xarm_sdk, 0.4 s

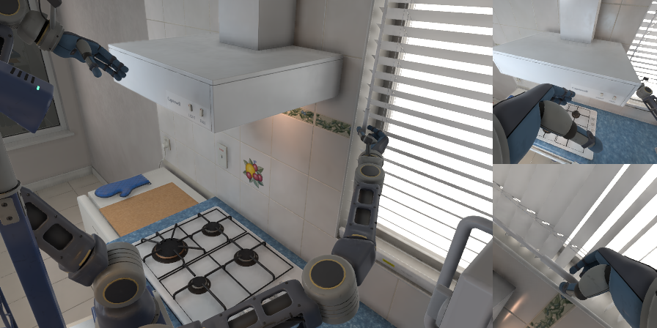R 941 98 649, 19 95 26, 98 -20 0, 11, tips 13 22 105, 13 57 105, 5 36 62, -9 34 55. L 285 260 859, 48 -59 -65, -67 -73 17, 81, tips 13 10 103, 18 -89 104, 3 -89 105, -11 -90 102. Camera 151 -556 1041, 45 76 -47, 86 -50 1
right.set_servo_cartesian([940.6, 97.9, 649.3, -0.7, -74.9, -100.7])
right.set_gripper_position(121)
right.move_thumb(13.1, 22.4, 104.7)
right.move_index(12.6, 56.5, 105.4)
right.move_middle(5.4, 36.4, 62.3)
right.move_ring(-8.6, 33.9, 55.2)
left.set_servo_cartesian([284.5, 259.8, 858.7, 165.2, -48.1, -31.3])
left.set_gripper_position(850)
left.move_thumb(12.6, 10.3, 103.3)
left.move_index(17.8, -89.0, 104.3)
left.move_middle(3.4, -89.5, 105.3)
left.move_ring(-10.6, -90.1, 102.1)

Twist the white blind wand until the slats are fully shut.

right.set_servo_cartesian([940.7, 98.3, 649.0, -0.7, -75.0, -100.7])
right.set_gripper_position(29)
right.move_thumb(13.0, 29.0, 104.7)
right.move_index(13.6, 49.8, 105.5)
right.move_middle(5.3, 36.5, 62.5)
right.move_ring(-8.6, 33.7, 54.9)
left.set_servo_cartesian([284.8, 259.8, 858.7, 165.2, -48.2, -31.4])
